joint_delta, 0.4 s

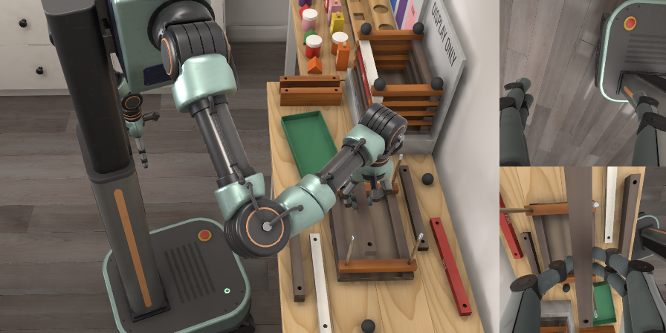R joints -7 58 119 58 -99 -136, 375 -400 1010, 0 1 -100, -94 34 1, 18, tips 0 -18 145, 12 17 146, -12 17 146. L joints -41 8 68 13 -27 84, -1 300 598, 0 0 -100, 0 -100 0, 126, tips 0 75 145, 12 -74 147, -12 -74 147. Torso joints 836. Base. Camera -138 -1020 2044, 24 59 -77, 93 -36 1

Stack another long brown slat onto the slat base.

R533340533378382476485t500528485i500477490m500476490 L500500500499500501500 B500500500
